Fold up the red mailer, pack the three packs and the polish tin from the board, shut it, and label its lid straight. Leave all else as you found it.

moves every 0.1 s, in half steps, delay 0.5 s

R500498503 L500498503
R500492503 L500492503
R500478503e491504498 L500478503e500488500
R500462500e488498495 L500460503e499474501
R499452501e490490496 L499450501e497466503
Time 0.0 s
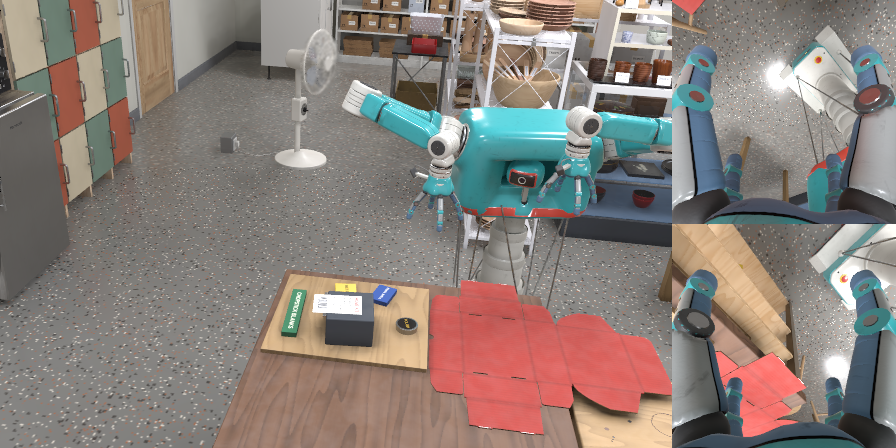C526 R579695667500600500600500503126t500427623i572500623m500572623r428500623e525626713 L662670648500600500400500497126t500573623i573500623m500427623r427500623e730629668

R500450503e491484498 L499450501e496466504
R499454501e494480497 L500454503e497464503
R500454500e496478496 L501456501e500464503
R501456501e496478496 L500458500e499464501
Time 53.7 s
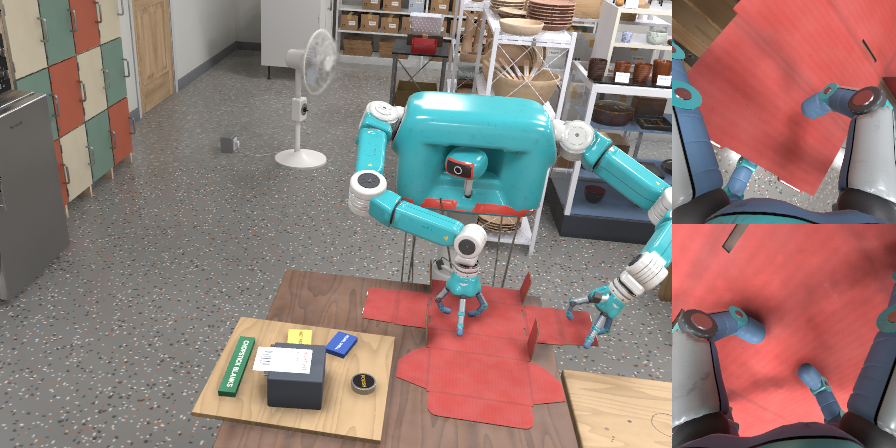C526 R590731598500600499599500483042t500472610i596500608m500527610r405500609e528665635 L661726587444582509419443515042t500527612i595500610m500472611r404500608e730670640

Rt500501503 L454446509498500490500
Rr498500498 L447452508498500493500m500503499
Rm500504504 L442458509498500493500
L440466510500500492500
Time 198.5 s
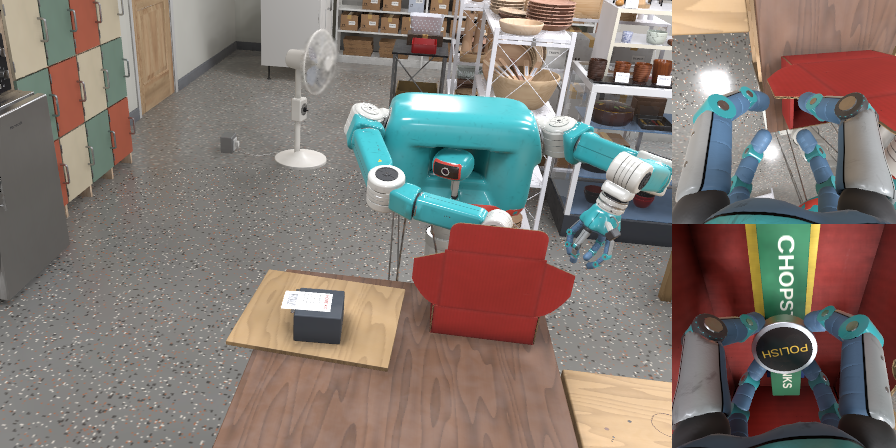C526 R602719593500600500581500559048t500470623i531500623m500531623r469500622e539658628 L644669567475597504421481441038t500526623i526500623m500474623r474500623e698638621

R500498500t500496500i503500500m500503500r497500500
Ri503500500m500503500r497500500
hold
Rt500498500i502500500r498500500
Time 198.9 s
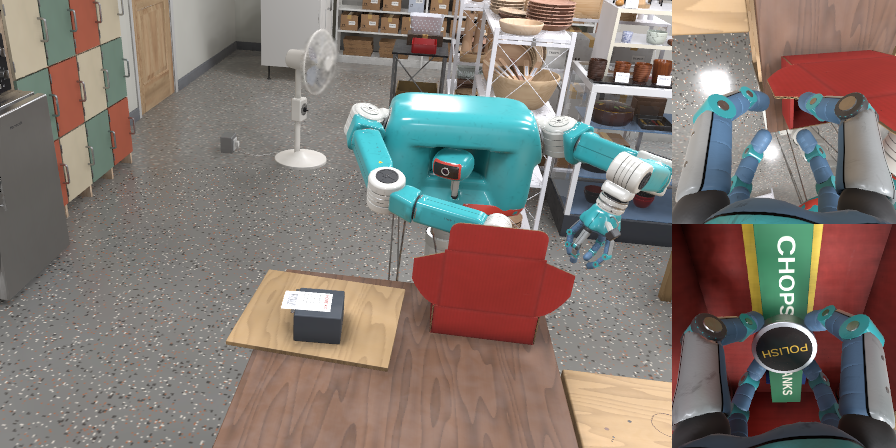C526 R602721593500600500581500559050t500468623i532500623m500532623r468500623e539660628 L644669567475597504421481441038t500526623i526500623m500474623r474500623e698638621

Rm500501500r498500500
Rm500501500
hold
hold
hold
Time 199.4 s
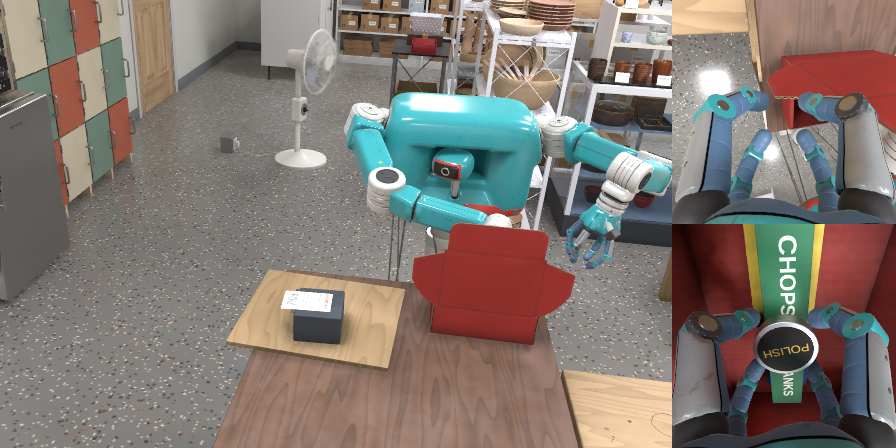C526 R602721593500600500581500559059t500464623i536500623m500536623r464500623e539660628 L644669567475597504421482441038t500526623i526500623m500474623r474500623e698638621

hold
R497496503
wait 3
R501480501
R501462501
R500448503
R493442505t500504500i496500500m500496500r504500500
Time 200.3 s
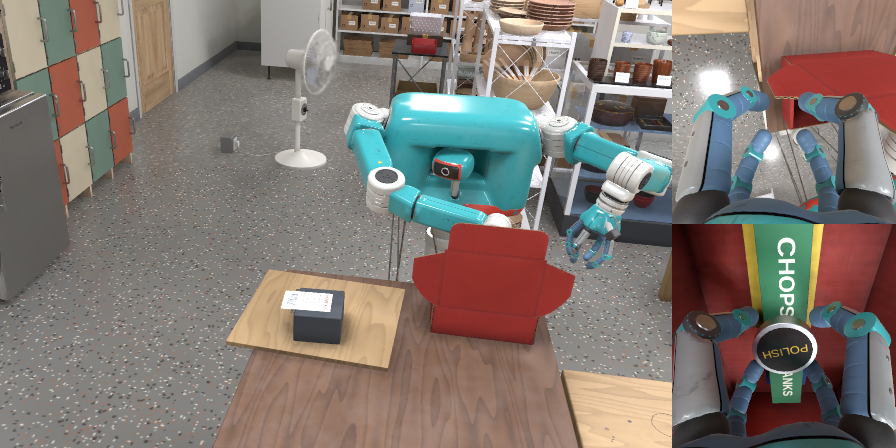C526 R602721593500600500581500559060t500463623i537500623m500537623r463500623e538660628 L644669567475597504421482441038t500526623i526500623m500474623r474500623e698638621

R471436514499496499500t500511500i489500500m500489500r511500500
R444434525497492494500t500504499i495500499m500495499r505500499
R430430523498488493500t500502500i498500500m500498500r502500500e406470495
R427430517498488493500t500502500i498500500m500498500r502500500
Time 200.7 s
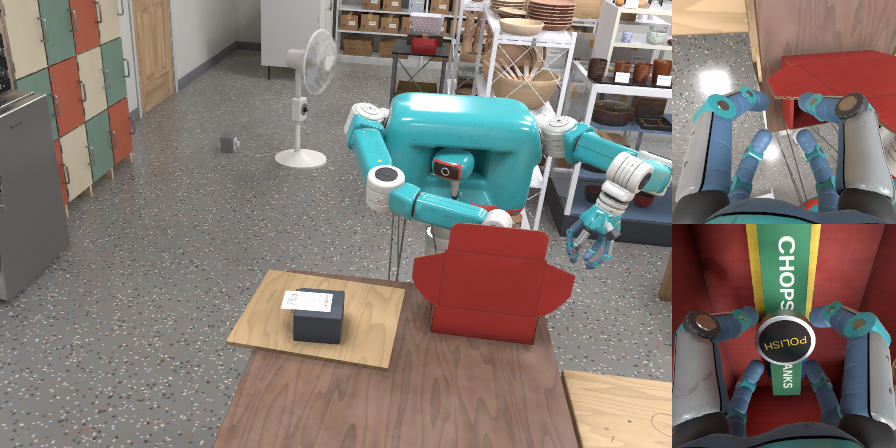C526 R602717593500600500581500559060t500463623i537500623m500537623r463500623e538658628 L644669567475597504421482441038t500526623i526500623m500474623r474500623e698638621

R430428511498490493500t500505499i493500499m500493499r506500499
R429430506500490494500t500502500i498500500m500498500r502500500
R428430502501494493500t500502500i497500500m500497500r502500500
R429430497501498490500t500506499i492500498m500492498r508500498
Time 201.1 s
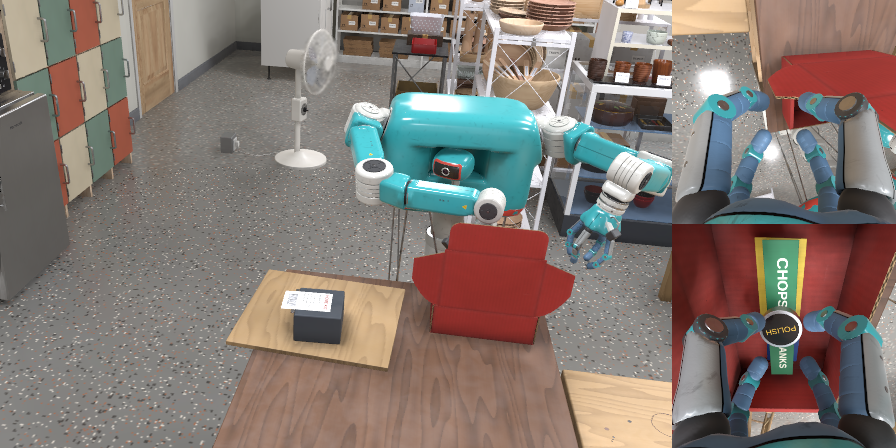C526 R596704596502600499579499562046t500470623i530500623m500530623r470500623e528652626 L644669567474597504421481441038t500526623i526500623m500474623r474500623e698638621

R427430490501502490500t500501500i499500500m500499500r501500500
R429432483501506490500t500504499i493500498m500493498r507500498
R431438472502510489500t500498501i503500501m500503501r498500501
R433448457504514487500
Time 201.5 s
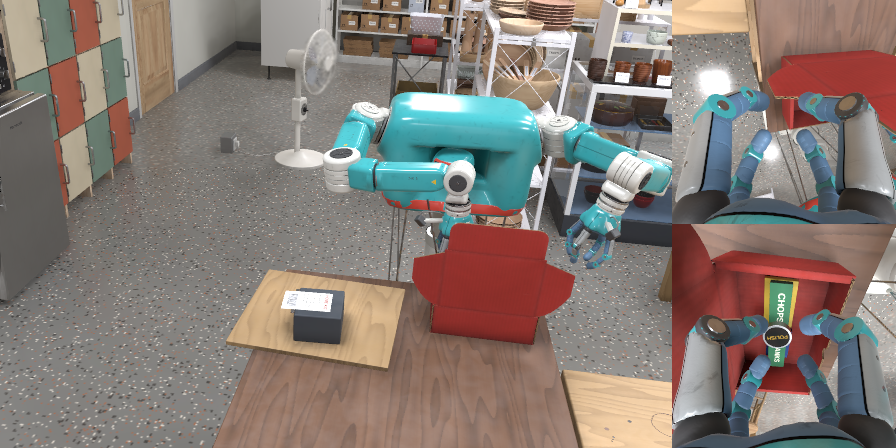C526 R580689598508600498573496568040t500473622i526500622m500526622r473500622e509646627 L644669567475597504421482441038t500526623i526500623m500474623r474500623e698638621

R451472436504514487500m500504502r496500502
R471496425502510489500
R488502451500506494500
R498500485
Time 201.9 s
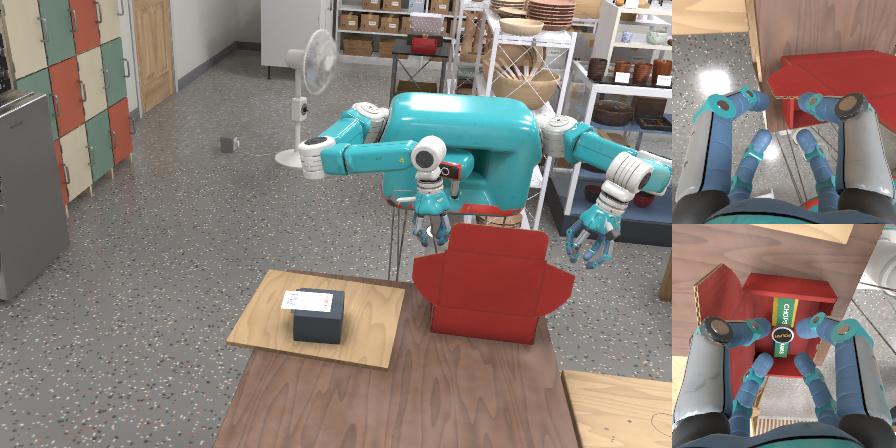C526 R564674595516599498573490567033t500476622i522500622m500522622r477500622e495640632 L644669567475597504421481441038t500526623i526500623m500474623r474500623e698638621

hold
hold
R524518503499498499500 L482520502503498500500
R543540501500496497500t500502500i498500501m500498500r502500500 L465542503507498498500t500498500i498500500m500502500r503500500
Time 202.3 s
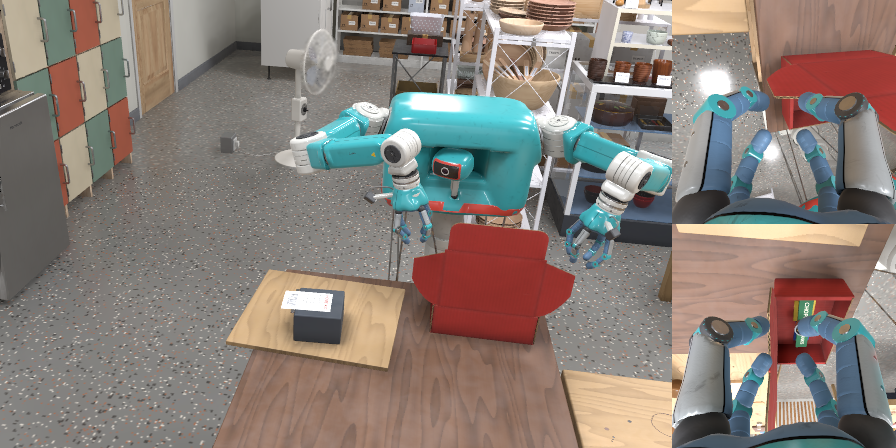C526 R553668582525597499578481560038t500474623i525500623m500525623r475500623e492639633 L644669567475597504421481441038t500526623i526500623m500474623r474500623e698638621

R531550502t500504499i495500499m500493498r507500498e515522492 L472550504t500496499i493500498m500506498r507500498
R511546502t500503500i498500500m500496500r503500500 L490544502t500497500i497500500m500503500r503500500
R502532504t500504499i494500498m500494498r506500498 L500532503t500496499i494500498m500506498r506500498
R500518503t500509496i486500494m500486494r513500494 L500520503t500490496i487500494m500514494r513500494
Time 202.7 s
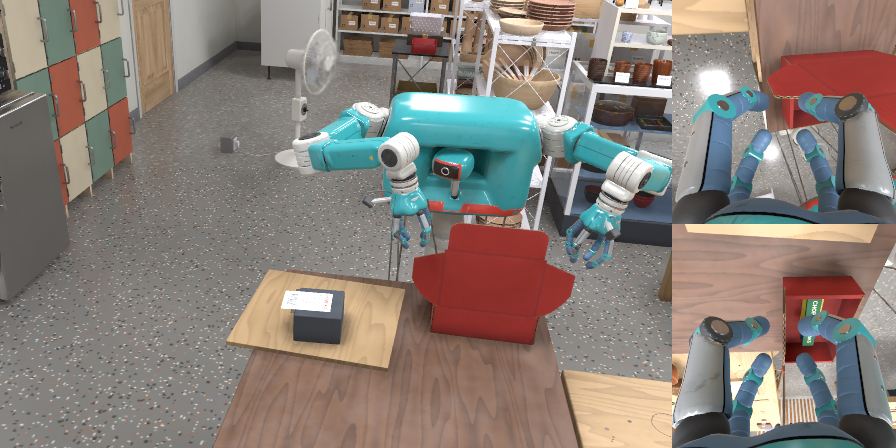C526 R553668580525597498578481559038t500474623i525500623m500526623r474500623e493639633 L644668567475597504421481441038t500526623i526500623m500474623r474500623e699638621

R500506500t500504501i497500501m500496501r503500501 Lt500496501i497500501m500503501r503500501
Ri500500502m500500502r500500502 Lt500499502
R500498503t500500502i501500503m500501503r499500503 Lt500500502i502500503m500498503r498500503
Rt500504500i497500501m500497501r503500501 Lt500496500i497500501m500502501r503500501
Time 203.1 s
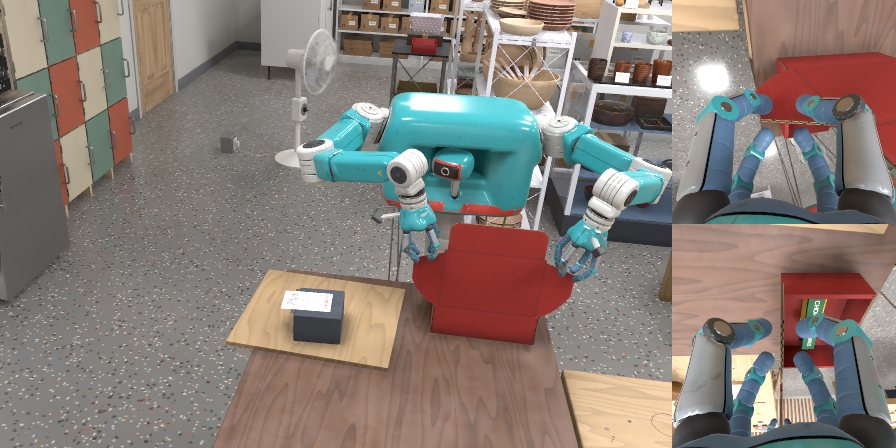C526 R559678580527596499577480560031t500477623i522500623m500521623r478500622e496643632 L639679567475597507422484440031t500522623i522500622m500478622r479500622e695643619

Rt500505500m500496500 Lt500495500i496500500m500504500r504500500
Rt500505500i495500500m500495500r505500500 Lt500495500i495500500m500504500r505500500
Rt500505500i495500500m500495500r505500500 Lt500496500i495500500m500505500r505500500
Rt500505500i495500500m500495500r505500500 Lt500495500i495500500m500505500r505500500
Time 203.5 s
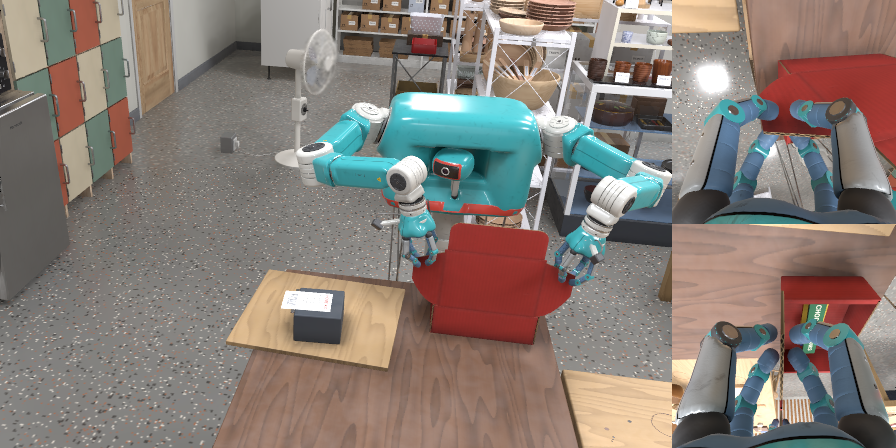C526 R559681580527596499577480560019t500483623i517500622m500515622r484500622e495645632 L639682567475597507422484440020t500517623i517500622m500483622r484500622e696644619

Rt500505500i495500500m500495500r506500500 Lt500495500i495500500m500505500r506500500
Rt500500499i495500500m500499500r501500500 Lt500495500i495500500m500505500r501500500
Rt500507496i490500494m500489494r511500494 Lt500498499i497500499m500503499r504500498
Rt500516490i478500484m500477483r523500484 Lt500489493i484500490m500516490r518500489
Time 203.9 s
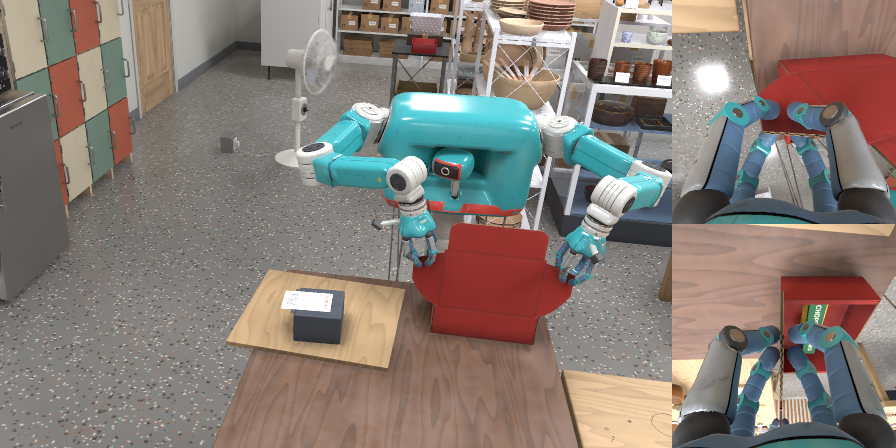C526 R559681580527596499577480560012t500487623i514500623m500512623r486500623e495645632 L639682567475597506422484440013t500512623i514500623m500486623r486500623e696644619

Rt500523483i469500473m500468472r532500473 Lt500481486i473500479m500527479r529500479
R500496503500504500500 L500498503501496501500t500477482i469500472m500531473r533500472
R500496511506520500500i471500475m500470474 L502498510506480500500t500478483i470500474m500530475r531500474
R504496520511538500500t500521485 L502496518510462498500t500479484
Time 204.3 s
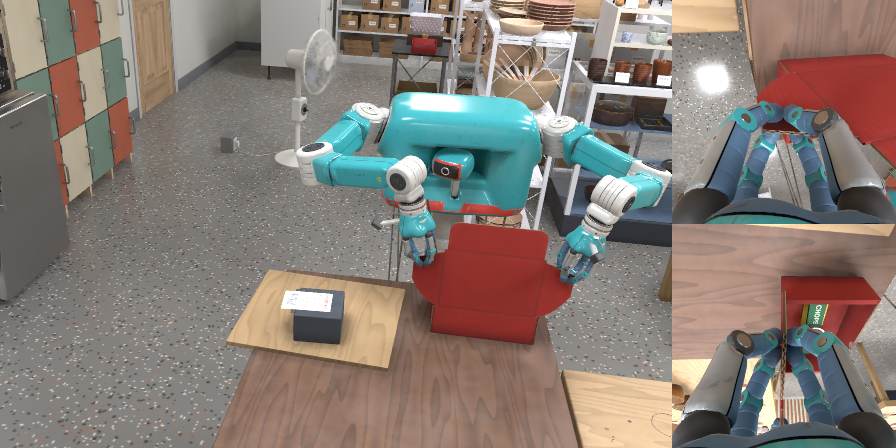C526 R559681580527596499577480560006t500490623i509500624m500509624r489500624e495645632 L639681567475597506422484440005t500508624i509500624m500490624r489500624e696644619

R508494527514556499500 L500494527514446497500
R514494529518568501500 L494494533518432495500
R520496529520576499500 L489496536520424494500
R525496529521580498500 L484496535521420495500
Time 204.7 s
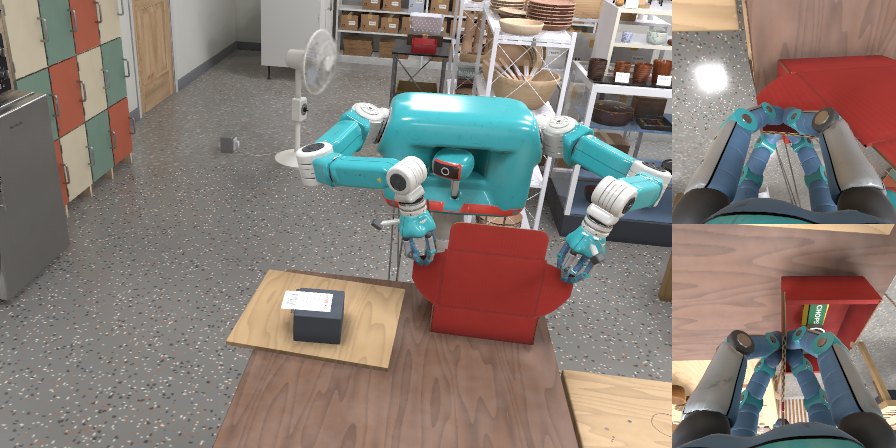C526 R559681580527596498579479558001t500493622i507500622m500507622r492500622e495645632 L639682567475597507424484437001t500506622i507500622m500492622r492500623e696644619

R531496526524582498500e506494497 L479498532522418496500
R536496520524582498500 L474498528522418496500
R540498512523582499500 L471500522524418495500
R541500508524582498500 L468502520524420495500
